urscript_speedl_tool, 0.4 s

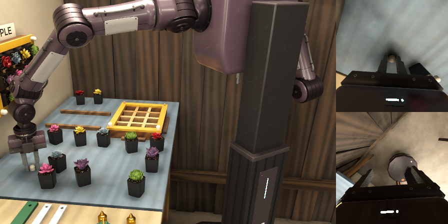R 397 438 1373, 0 100 0, 76 0 -65, 110. L -456 596 888, 0 100 0, 91 0 42, 23. Base. Camera 1411, 1 40 92, 100 -2 0

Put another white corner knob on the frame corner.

speedl(in_tool([0.000, 0.000, 0.000, 0.00, 0.00, 0.00]), a=5) # right
rq_move(0) # right
speedl(in_tool([0.000, 0.000, -0.001, 0.02, -0.01, -0.02]), a=5) # left
rq_move(255) # left
set_base([0.000, 0.000, 0.000])
